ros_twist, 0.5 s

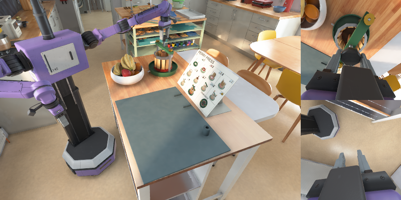R 441 -213 1033, 0 8 -100, 100 0 0, 38. L 370 725 1201, 0 0 -100, 6 100 0, 57. Base. Camera 1188 -368 1674, -51 58 -64, 75 66 -1

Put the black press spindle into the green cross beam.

right_twist: {linear: {x: 0.000, y: 0.000, z: 0.000}, angular: {x: 0.00, y: 0.00, z: 0.00}}
right_gripper: {position: 0.038}
left_twist: {linear: {x: 0.000, y: 0.000, z: -0.001}, angular: {x: 0.00, y: 0.00, z: 0.28}}
left_gripper: {position: 0.071}
cmd_vel: {linear: {x: 0.000, y: 0.000}, angular: {z: 0.000}}
